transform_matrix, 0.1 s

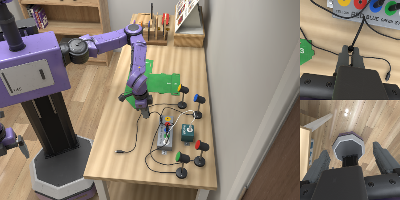R 521 -107 248, 0 0 -100, 0 -100 0, 94. L 395 454 92, 8 16 -98, 86 -51 -1, 10. Base. Camera 1169 121 1013, -65 30 -70, 42 91 0
right matrix: 1.000 -0.001 0.000 0.521 -0.001 -1.000 0.000 -0.107 0.000 0.000 -1.000 0.248; gripper: 0.094
left matrix: 0.504 0.860 0.083 0.395 0.845 -0.511 0.157 0.454 0.177 -0.009 -0.984 0.092; gripper: 0.010
base: 0.000 0.000 0.000

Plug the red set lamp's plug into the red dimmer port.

left matrix: 0.470 0.860 0.196 0.413 0.789 -0.509 0.343 0.476 0.395 -0.007 -0.919 0.099; gripper: 0.000
